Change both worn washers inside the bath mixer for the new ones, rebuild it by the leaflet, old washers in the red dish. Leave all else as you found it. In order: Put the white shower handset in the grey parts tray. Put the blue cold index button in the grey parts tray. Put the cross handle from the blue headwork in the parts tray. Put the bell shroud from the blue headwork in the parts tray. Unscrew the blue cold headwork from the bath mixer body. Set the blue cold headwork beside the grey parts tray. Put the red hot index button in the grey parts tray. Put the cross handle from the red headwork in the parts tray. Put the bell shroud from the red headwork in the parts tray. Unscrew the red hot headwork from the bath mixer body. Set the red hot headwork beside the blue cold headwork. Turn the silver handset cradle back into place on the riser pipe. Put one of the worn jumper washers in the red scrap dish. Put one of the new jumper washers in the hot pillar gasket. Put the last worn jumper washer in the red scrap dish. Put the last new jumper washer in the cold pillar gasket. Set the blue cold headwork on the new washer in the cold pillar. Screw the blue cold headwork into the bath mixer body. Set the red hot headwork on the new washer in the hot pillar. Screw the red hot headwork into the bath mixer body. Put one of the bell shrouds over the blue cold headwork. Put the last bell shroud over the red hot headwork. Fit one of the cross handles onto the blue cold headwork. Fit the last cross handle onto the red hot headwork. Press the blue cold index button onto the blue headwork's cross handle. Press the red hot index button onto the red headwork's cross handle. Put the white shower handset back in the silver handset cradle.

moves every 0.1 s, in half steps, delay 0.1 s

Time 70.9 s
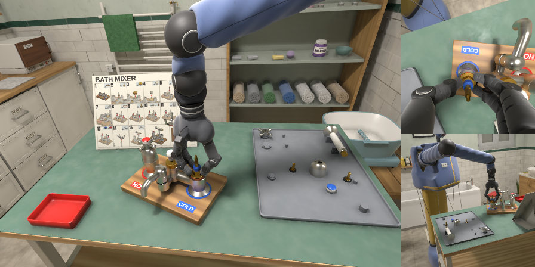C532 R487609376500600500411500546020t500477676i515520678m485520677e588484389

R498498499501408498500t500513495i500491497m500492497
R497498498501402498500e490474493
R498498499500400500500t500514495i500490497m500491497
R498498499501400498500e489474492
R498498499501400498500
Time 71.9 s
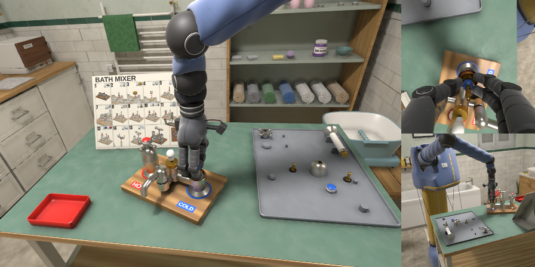C532 R487609376500600499474499403020t500478676i515520678m485520678e583470385

R497498498503400499500
R497498498503400499500e480470486
R497498498503400499500
R497498498503400499500
R497498498502400501500e483470483
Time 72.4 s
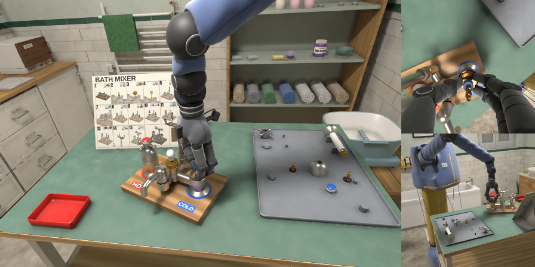C532 R487609376500600499562499422020t500478676i515521678m485521678e578461381

R498498496502402501500
R498498496502402501500
R498498499502400501500e480472484
R498496499502402501500
R498498499502402501500
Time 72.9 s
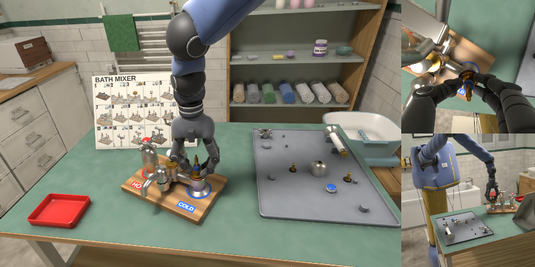C532 R487609376501600499600499504020t500479676i515521678m485521678e572452376

R498496499502402501500e480474479
R498496499502402501500
R498496499500402500500e478474480
R497496501500402500500
R497496501500404500500
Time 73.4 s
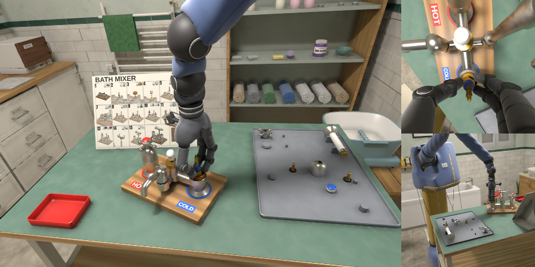C532 R487609376501600500556499583020t500479676i515521678m485521678e565444370

R497496501500422500500e497498498
R497496501499444502500e521522519
R497496501499470502500e522524520
hold
hold
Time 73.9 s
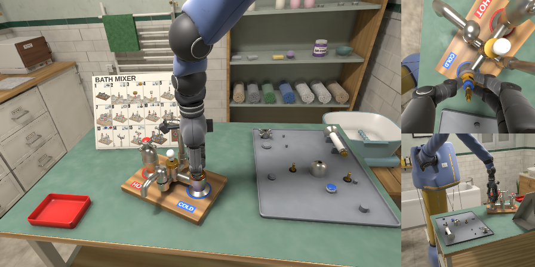C532 R487609376500600500497500600020t500478676i515520678m485520678e565443369

hold
R498498496500500500500
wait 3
R499498497500500500500
hold
hold
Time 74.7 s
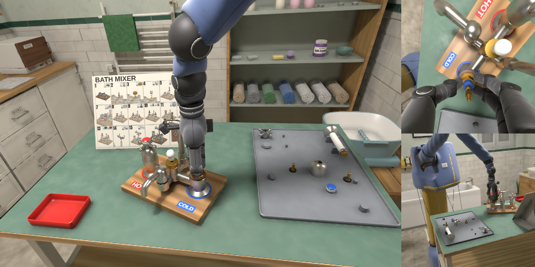C532 R487609376500600500496500600020t500478676i515520678m485520678e565443369

hold
R497498498500498500500t500510496i500492497m500493497e506512509
R496498499t500503499i500497499m500498499e513520516
Rt500499500i500501500m500501500e516524519
R497498501499508502500t500498500i500502500m500502500e521528522
R498498499500526500500t500497500i500504500m500504500e528536527
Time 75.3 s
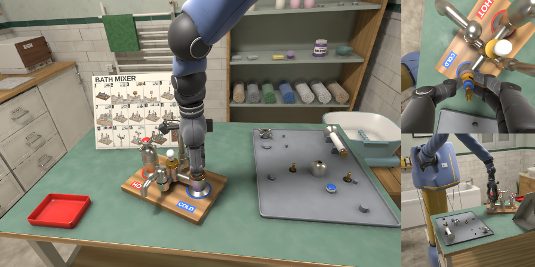C532 R487609376500600500495500600021t500477676i515520678m485521678e568446371

R498498499500548500500t500496500i500505500m500505500
R499498497500570500500t500495500i500506500m500505500
R499496497500588500500
R499498497500596500500t500499500
R499500497500596500500e518536520
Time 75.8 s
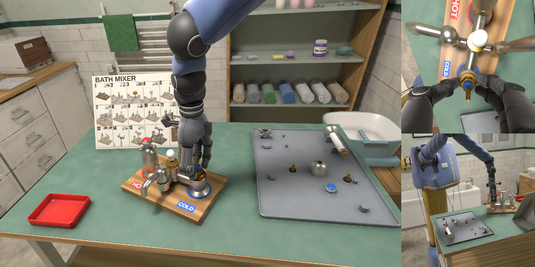C532 R487608376500600500546500589033t500471677i515527678m485527678e574454377

R498498496500596500500
R498498496500598500500
R499498497502598501500e517534517
R499500497500596500500
R499498497500596500500e514532515
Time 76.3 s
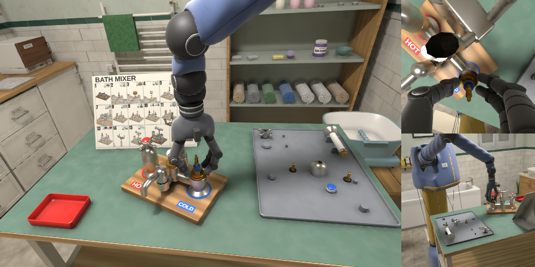C532 R487609376500600500597500526034t500471676i515528678m485527678e579463382

R499498497500596500500
R499498497500596500500e513532514
R499498497500596500500
R498498496500596500500
R499498497500598500500e512532511
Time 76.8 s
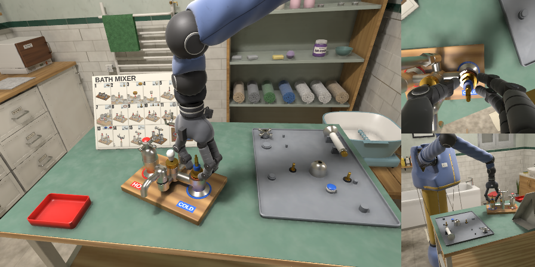C532 R487609376500600500574500432034t500471676i515528678m485527678e583471386

R499498497500598500500
R498498496500596500500e510530510
R499500497500596500500
R498498499500596500500e507528507
R499498497500596500500
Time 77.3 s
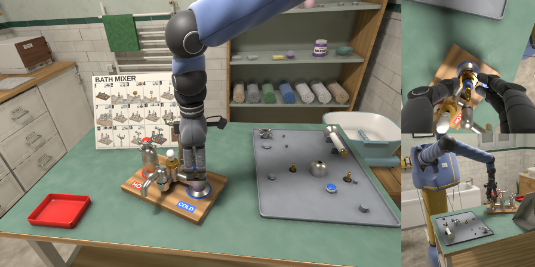C532 R487609376500600500490500400034t500471676i515528678m485527678e586479388

R498498496500596500500
R499498497500598500500e507528507
R499498497500598500500
R499498497500596500500
R499498497500596500500e508526506
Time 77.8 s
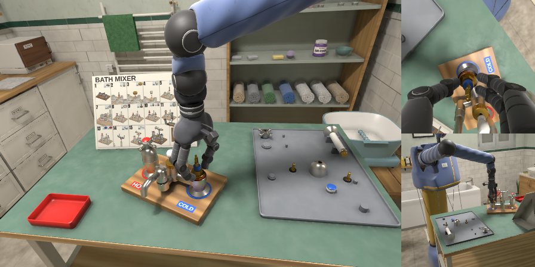C532 R487609376500600500415500448034t500471676i515528678m485527678e588486390

R499498497500596500500
R498496499500596500500
R498498499500584500500e500500500
R498498496500562500500e490464493
R498496496502536501500e493462493
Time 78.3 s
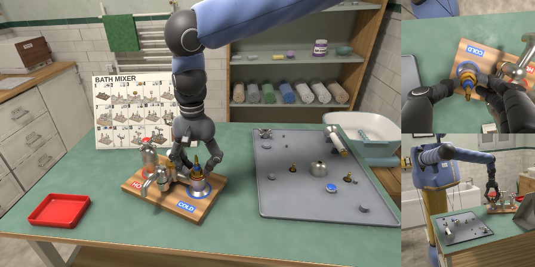C532 R487609376500600500405500532034t500471676i515528678m485527678e589491391

R499496497500514500500
hold
R499498497500500500500
hold
Ri500499500
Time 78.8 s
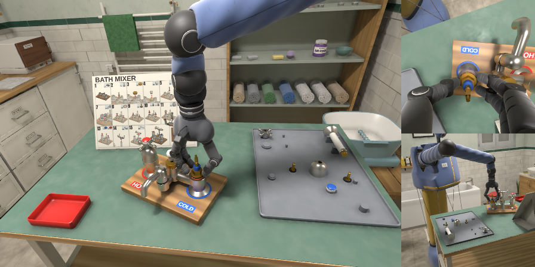C532 R487609376500600500412500548034t500471676i515528678m485527678e588486390

Rt500509500i500490500m500491500
Rt500512500i500487500m500488500
Rt500505500i500497500m500497500
R498498499t500504498i500498498m500499499
Rt500506497i500497498m500497498
